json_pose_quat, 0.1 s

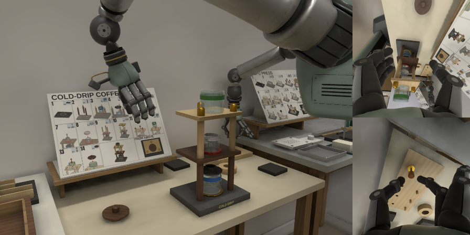R 546 -455 95, 0 0 -100, -99 -13 0, 26, tips 0 -23 145, 23 98 133, 0 21 146, -23 100 131. L 528 269 331, -12 -31 -94, 93 -36 -1, 80, tips 0 51 145, 23 -47 147, 0 -47 147, -23 -49 147. Base. Camera -13 815 466, 58 -79 -20, -81 -59 -1
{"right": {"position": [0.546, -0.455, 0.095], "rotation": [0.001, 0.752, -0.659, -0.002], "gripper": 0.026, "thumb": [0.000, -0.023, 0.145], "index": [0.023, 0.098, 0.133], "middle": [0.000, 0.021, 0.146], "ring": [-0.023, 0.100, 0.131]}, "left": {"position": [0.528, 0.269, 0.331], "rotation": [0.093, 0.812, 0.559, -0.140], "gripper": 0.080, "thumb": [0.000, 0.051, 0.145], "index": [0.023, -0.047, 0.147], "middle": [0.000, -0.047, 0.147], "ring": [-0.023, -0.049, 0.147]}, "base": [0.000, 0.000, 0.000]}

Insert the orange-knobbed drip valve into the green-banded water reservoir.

{"right": {"position": [0.547, -0.455, 0.079], "rotation": [0.000, 0.752, -0.659, -0.001], "gripper": 0.020, "thumb": [0.000, -0.019, 0.145], "index": [0.023, 0.102, 0.129], "middle": [0.000, 0.017, 0.146], "ring": [-0.023, 0.103, 0.129]}, "left": {"position": [0.544, 0.279, 0.280], "rotation": [0.073, 0.805, 0.579, -0.106], "gripper": 0.062, "thumb": [0.000, 0.041, 0.145], "index": [0.023, -0.036, 0.147], "middle": [0.000, -0.036, 0.147], "ring": [-0.023, -0.037, 0.147]}}
